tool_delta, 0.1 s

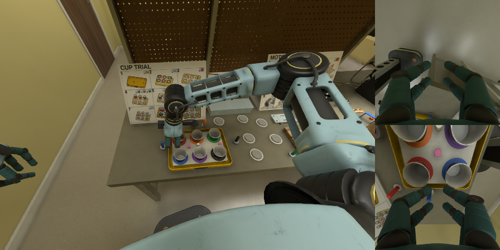R -66 467 279, -15 99 -3, 13 -1 -99, 20, tips 19 -18 130, 19 18 130, -19 18 130, -19 -17 130. L -509 406 133, 0 100 0, -47 0 88, 24, tips 19 20 131, 19 -20 131, -19 -20 131, -19 20 131. Base. Head -18 52. Camera 566, 0 79 61, 100 0 0

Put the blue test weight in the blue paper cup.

R449480509501514499496t500503500i500495499m500496499r500504499 L500500500500500500500m500500500r500500500 B500500500
